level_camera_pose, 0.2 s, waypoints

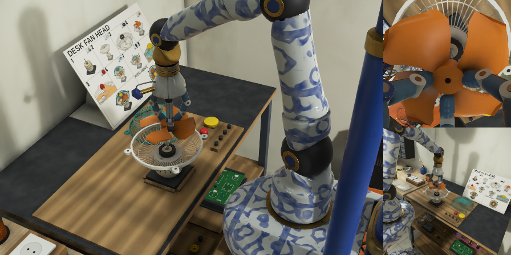R -84 752 1010, -1 100 -1, -1 1 100, 28, tips 0 -25 146, 22 14 146, -13 8 143. Base. Camera 960, -2 61 79, 100 4 0
R479688503499600499499501600028t500500500i500500500m500500500 B500500500

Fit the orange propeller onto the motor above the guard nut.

R478693503499600499499501600012t500508497i493492497m501500500
